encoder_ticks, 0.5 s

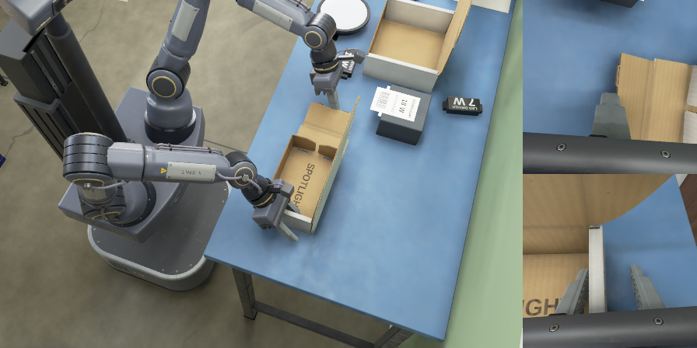R joints -34 22 -13 101 -55 38 52, 561 -122 26, 65 -9 -75, 0 -99 12, 47. L joints 14 19 18 84 -13 58 6, 545 241 35, 34 -25 -91, 0 -96 26, 0. Torso joints 290. Base. Camera 675 -560 1197, -19 41 -89, 93 36 -3
1657,2301,1897,3193,1423,2480,2643,47,2210,2260,2252,3009,1900,2712,2117,0,290,0,0,2048

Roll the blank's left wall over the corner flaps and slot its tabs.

1634,2313,1868,3218,1357,2450,2715,47,2298,2261,2323,3007,2150,2699,2034,46,289,0,0,2047
